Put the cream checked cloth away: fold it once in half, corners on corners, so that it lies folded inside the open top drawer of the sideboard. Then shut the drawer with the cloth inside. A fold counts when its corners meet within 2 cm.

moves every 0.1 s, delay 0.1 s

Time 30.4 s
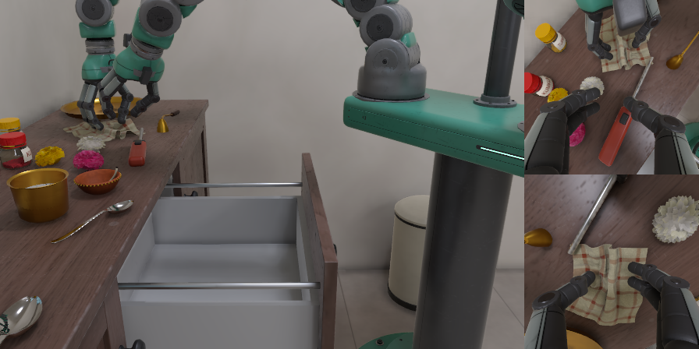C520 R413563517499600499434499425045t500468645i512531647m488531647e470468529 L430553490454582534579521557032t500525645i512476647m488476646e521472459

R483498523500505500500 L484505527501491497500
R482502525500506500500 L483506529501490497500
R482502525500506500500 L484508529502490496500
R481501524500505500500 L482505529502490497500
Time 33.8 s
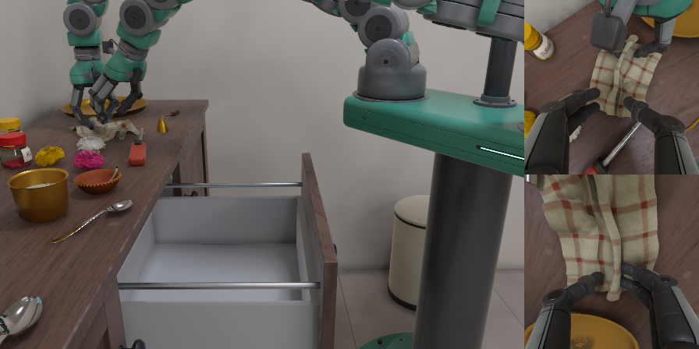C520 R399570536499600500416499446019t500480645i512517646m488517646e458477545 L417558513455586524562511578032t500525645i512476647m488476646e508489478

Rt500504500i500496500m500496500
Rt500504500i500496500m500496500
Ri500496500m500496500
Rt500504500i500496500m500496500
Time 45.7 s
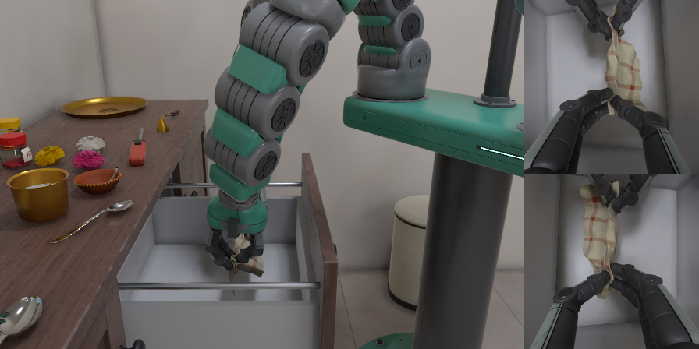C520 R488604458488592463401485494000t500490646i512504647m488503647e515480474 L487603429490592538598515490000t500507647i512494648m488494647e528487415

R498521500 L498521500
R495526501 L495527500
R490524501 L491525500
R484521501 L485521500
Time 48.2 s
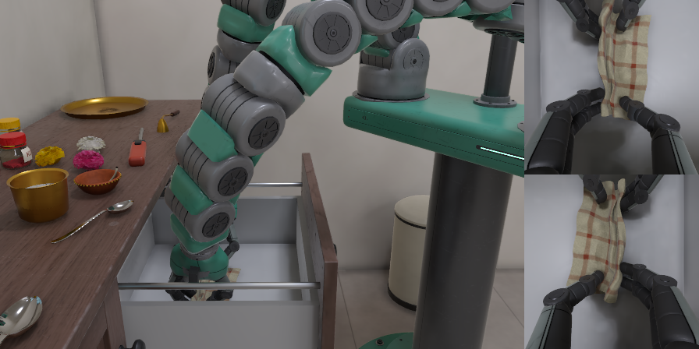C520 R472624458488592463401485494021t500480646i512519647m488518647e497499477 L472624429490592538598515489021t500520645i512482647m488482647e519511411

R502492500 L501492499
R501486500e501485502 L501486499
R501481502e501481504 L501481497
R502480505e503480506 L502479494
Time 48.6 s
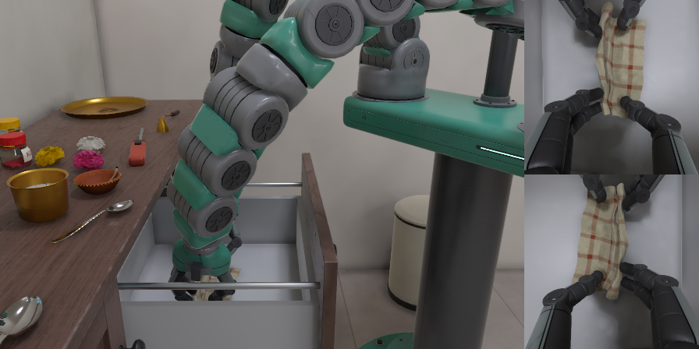C520 R473621459488592463401485494022t500480646i512519647m488519646e498497477 L473621429490592538598515490022t500520645i512481647m488481647e519508411

R502479513e504480509 L503480487
R504480520e504481512 L504480480
R504482523e504483513 L504481478
R503484519e503485512 L503484480
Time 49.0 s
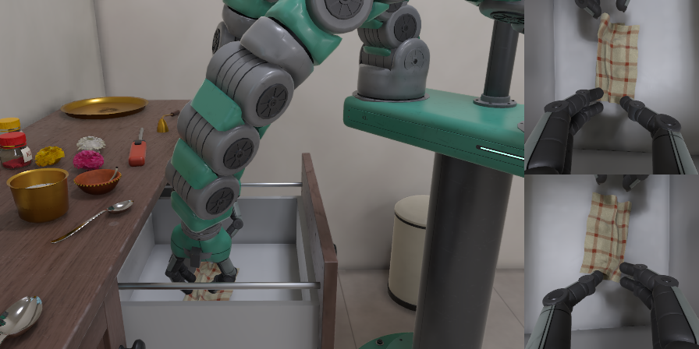C520 R474613464488592463401485494022t500480646i512519647m488519646e500488480 L474612424490592538598515490022t500520645i512481647m488481647e522501409

R501490511e501491508 L501490487
R501497505e500497503
Re499500501
hold
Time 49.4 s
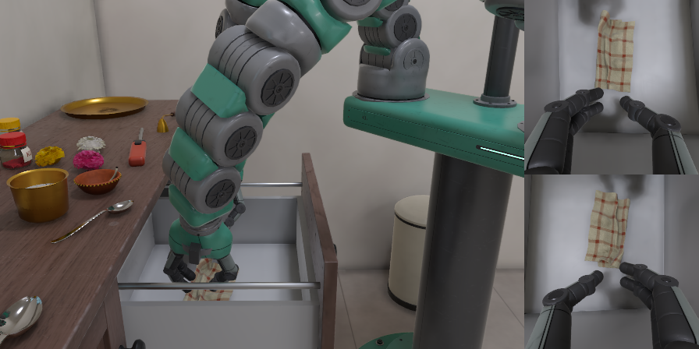C520 R475608469488592462401485494022t500480646i512519647m488519646e501484483 L474608418490592538598515490022t500520645i512481647m488481647e523498405

R500501500t500497500i500503500m500503500 L499501501t500503500i500497500m500497500
R500504497501500499500t500492500i500509500m500508500 L498503503499501499500t500508500i500492500m500492500
R499507494503501498500t500487500i500514500m500513500 L497507506497502499500t500513500i500487500m500486500
R499508492503501498500t500484500i500517500m500517500 L496509507496502498500t500516500i500483500m500483500
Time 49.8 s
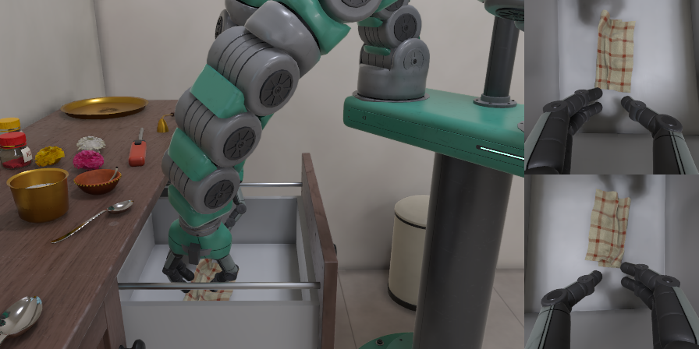C520 R475609468489592463401485494028t500477646i512522647m488522646e501485483 L474608419491592537598515489028t500524646i512478647m488478647e523498405

R499508491503501498500t500486500i500514500m500515500 L497509507496502498500t500515500i500485500m500485500
R500508491503501498500i500509500 L497509507497503498500
R500508491503502498500 L497510508497503498500
R500508492503502498500 L497510508497503498500
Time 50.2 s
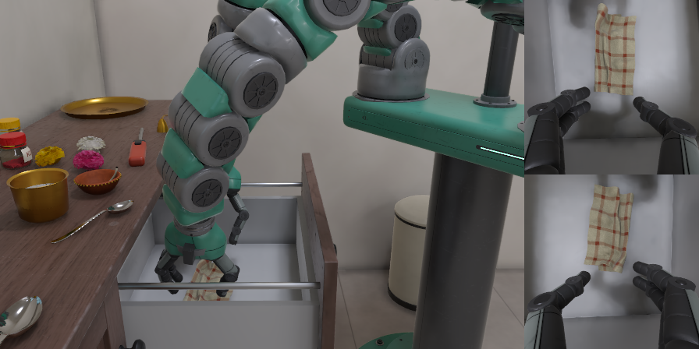C520 R475612465491594467401489495062t500460646i512539647m488539647e497486482 L473612421494594533598511485063t500541646i512461647m488461647e520501410

R499508493504501498500 L497510507496502498500
R500508492503501497500 L497509506496502498500
R499508493503501498500 L496509507496503498500
R499509493503501498500 L496509506497503498500
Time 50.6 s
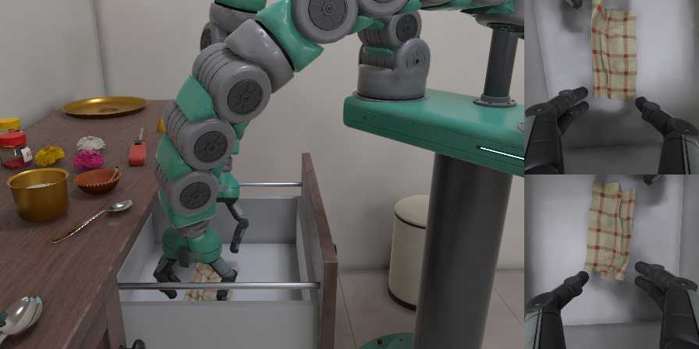C520 R475616462494596472400493496065t500459646i512540647m488541646e492487482 L472616424498596528598507481066t500542646i512459647m488459647e518505414

R499509494503501498500 L497510505497502498500
R499510496503501499500e494509496 L499512503
R499511497e494509499 L500512503
R499512498e493511500 L500512502
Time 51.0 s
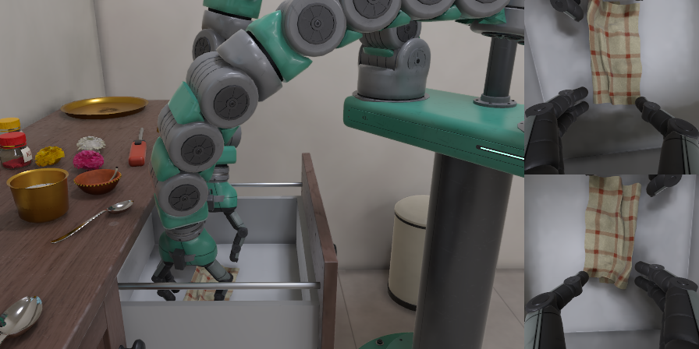C520 R475620460497597476400496497065t500459646i512540647m488541646e490490480 L470620426501597524597504478066t500542646i512459647m488459647e515509417

R500512499e494511500 L500512501
R500512499e495511500 L500512500
R500510499t500503500i500497500m500497500e496510500 L499510500t500497500i500503500m500503500
R499506500t500508500i500492500m500492500e497506500 L499505500t500492500i500508500m500508500
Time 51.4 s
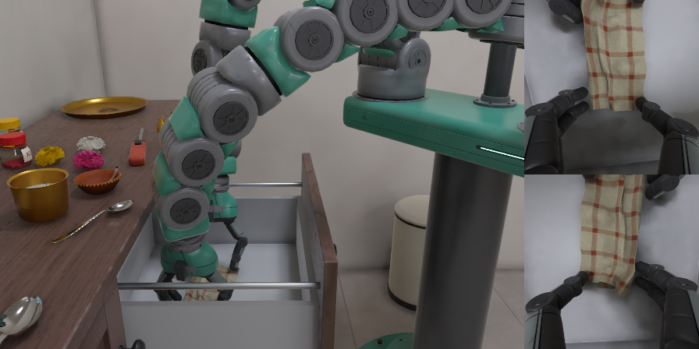C520 R475625460496597477400496498065t500459646i512540647m488541646e487495480 L470625427502597524597504478066t500542646i512459647m488459647e515514416

R498502500499499500500t500505500i500497500m500496500e499502501 L499503500t500498500i500501500m500501500
R496502501500498501500t500505500i500497500m500497500e498502501 L498503500t500494499i500503499m500504499
R495502501500497501500t500509498i500495499m500495499e498502500 L497503501t500490499i500505499m500507499
R495502501500496501500t500511498i500493499m500493499 L497503501500499501500t500489499i500506499m500508499
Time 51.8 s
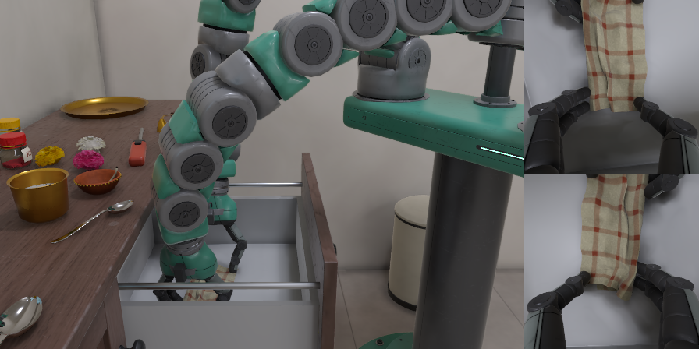C520 R474626460497597476400496496058t500461646i512536647m488536646e487496480 L470626427501597524597504478061t500540645i512463646m488461647e515515416

R495502500500495501500t500510498i500494499 L497502502t500491499i500506500m500508500
R496501500500495501500t500508499i500494499m500493500 L497502502500499501500t500491499i500506500m500508500
R496501501500494501500t500506499i500495499m500494500 L496502502t500492499i500506500m500507500
R497501501500495501500t500506500i500495500m500494500 L498502501500499500500t500493499i500506499m500507499
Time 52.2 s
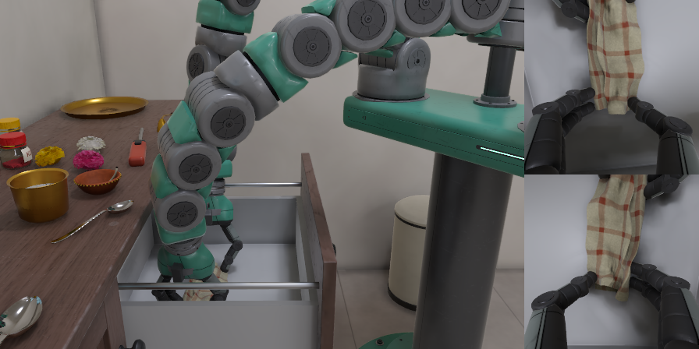C520 R473626460498597476401495490040t500472644i512529646m488530645e486497480 L469626427500597524598505479042t500530644i512470646m488470646e514515417

R498501501500496500500t500505500i500495500m500495500 L499502501t500497500i500504500m500505500
Rt500502501
R500500502500499500500m500498501 Lt500501501m500502501
Rt500499501i500500501
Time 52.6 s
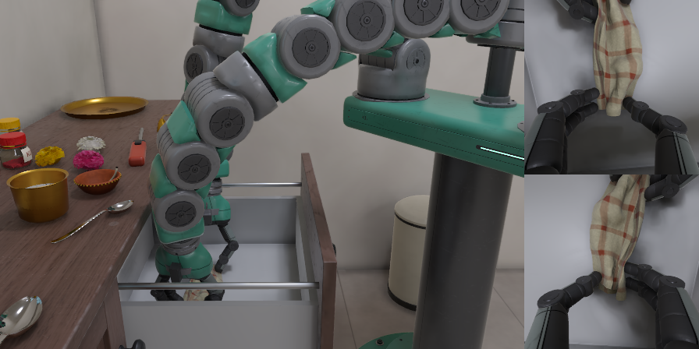C520 R472626460498597476401494485029t500478644i512523645m488525645e486497480 L468626427500597524598505480032t500524644i512475646m488474645e514515417

R500501501 Lt500501501i500500501
Rt500499501
Lt500502501
Rt500498501m500500501 L500502501501500500500
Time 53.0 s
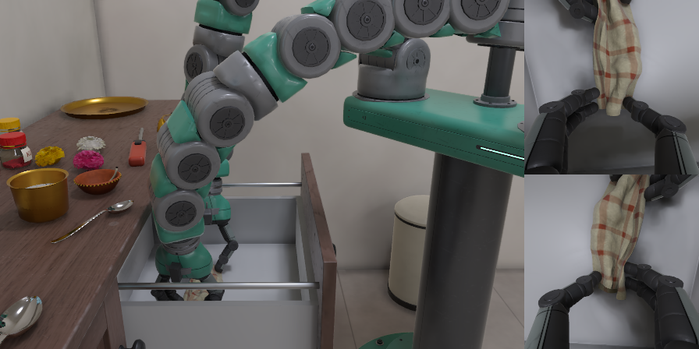C520 R472626460498597476401494485029t500478644i512523646m488524646e486497481 L468626427500597524598505480032t500524644i512475646m488474646e514515417

R499501500500500501500t500494501i500504500m500504501 L500502501501500501500t500506501i500495500m500497501
R499501500500500502500t500486501i500512501m500512501 L499502501500500502500t500514501i500487500m500488501
R498501500500500503500t500481501i500517501m500517501 L499502501500500502500t500519501i500483500m500483500
R498501500500500503500t500481501i500514500m500514500 L498501501500500503500t500519501i500486500m500485500
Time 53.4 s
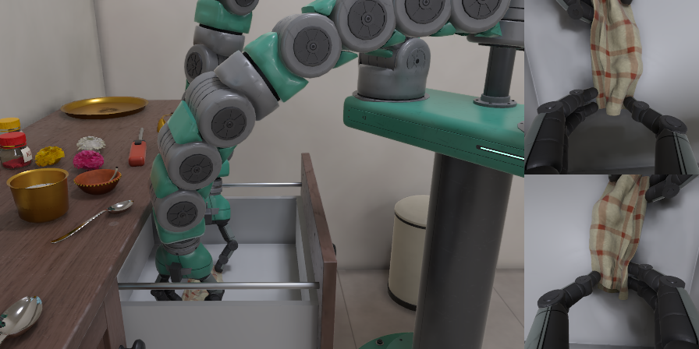C520 R471626460497597476401493485035t500475644i512527647m488527647e486496481 L467626427498597524598507480038t500527644i512471647m488471647e514515417

R498501500500500504500t500483501 L498501500500500504500t500518501
R498501500500499504500t500485501 L497501500500500505500t500515500
R497501500501499505500t500487501m500502500 L498501500500500505500t500513500m500499500
R496501499501500505500t500489500i500501500 L499501500500500505500
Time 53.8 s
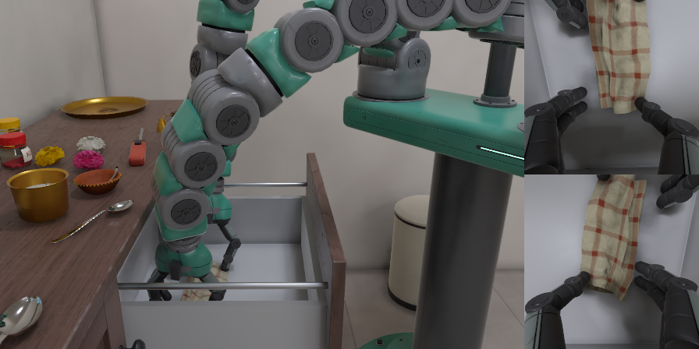C520 R470625460493597475402489485064t500460645i512541647m488541647e486496481 L466625428494597524597511480069t500544645i512457647m488457647e515513417

R496501499500500506500t500491500e520504484 L499501500501500505500
R496501499500500506500e524505483 L498501500501500506500
R497500499500500507500t500496501e528506482 L497501500500500506500t500503501
R497500500500499506500t500499501e528507483 L498501500500500506500t500500501
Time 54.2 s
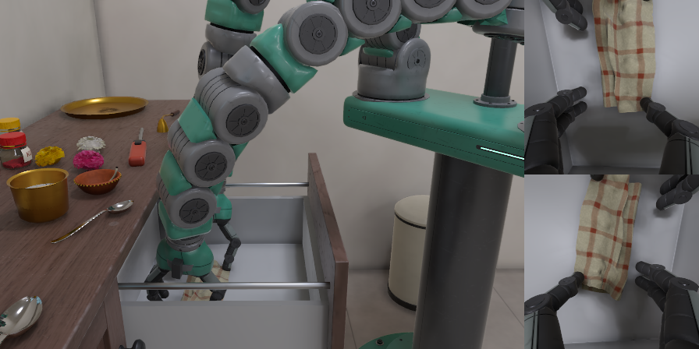C520 R469624460487596476403483485073t500451645i512542647m488542647e492496477 L465624428488596525597517480076t500550645i512457647m488457647e517512417

R497501500500500505500t500501501e521507488 Lt500497501
Rt500504501e513506492 Lt500495501
Rt500505501 L500503499500501502500t500495501
Rt500506501 Lt500494501
